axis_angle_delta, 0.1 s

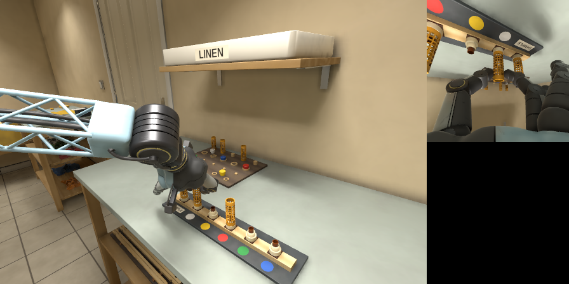R 580 6 94, 45 46 -76, -67 74 5, 20, tips 0 -21 176, 30 111 167, 0 22 178, -30 113 167. Camera 358 -481 416, 48 81 -33, 85 -52 -5

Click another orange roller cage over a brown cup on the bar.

position: 0.0 0.0 1.0; rotation: 0.54 -0.81 0.25 0.1; gripper: 1.8; thumb: 0.0 0.1 0.0; index: 0.0 -0.1 0.0; middle: 0.0 -0.1 0.0; ring: 0.0 -0.2 0.1
